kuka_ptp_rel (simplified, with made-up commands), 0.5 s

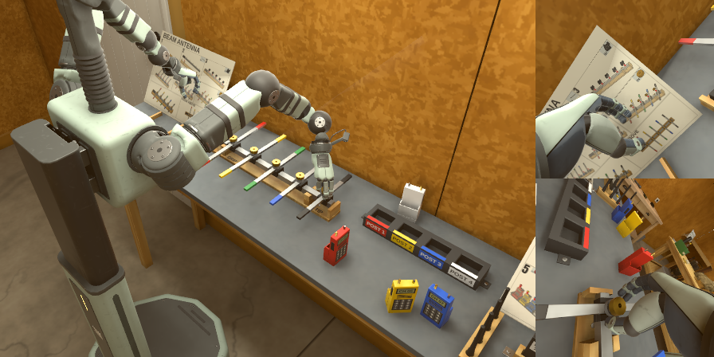R joints 111 5 8 69 65 -51 83, 493 -358 90, 0 1 -100, -68 -73 0, 36, tips 13 14 105, 20 63 106, 6 64 105, -8 34 54. L joints 148 17 -4 118 2 8 -17, 515 279 166, -1 0 -100, -100 -1 1, 37, tips 13 -14 104, 20 -64 106, 5 -64 105, -9 -34 56. Torso joints 782. Base. Camera -380 -960 1031, 55 53 -65, 68 -73 -2

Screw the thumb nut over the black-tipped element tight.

R: PTP_REL {A1 15.70, A2 3.75, A3 -4.70, A4 35.75, A5 -23.95, A6 48.27, A7 -28.99}
R: GRIP(36.4)
L: PTP_REL {A1 -0.24, A2 -0.05, A3 0.09, A4 -0.23, A5 0.02, A6 -0.04, A7 0.06}
L: GRIP(36.3)
